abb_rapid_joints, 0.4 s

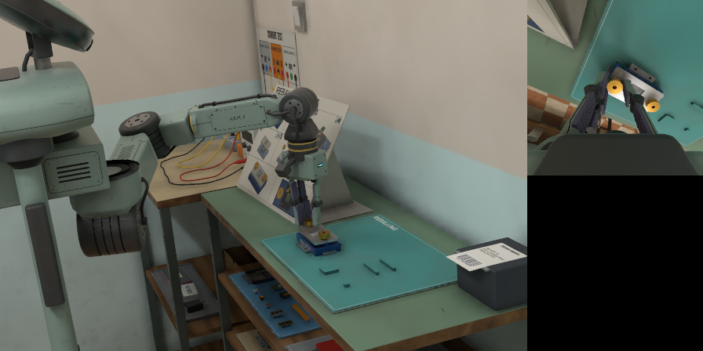R joints -74 101 78 110 -105 -97 -70, 656 135 59, 0 0 -100, 52 -85 0, 24. Torso joints 574. Camera 111 -1446 638, 26 92 -27, 95 -30 -11
MoveAbsJ [-74.2,101.5,77.9,110.2,-105.1,-97.2,-69.5], vmax, fine, tool0;
g_MoveTo 24.4;
Set_torso [574.0];

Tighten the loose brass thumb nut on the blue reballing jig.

MoveAbsJ [-73.9,99.8,76.7,110.3,-103.9,-98.8,-14.7], vmax, fine, tool0;
g_MoveTo 20.5;
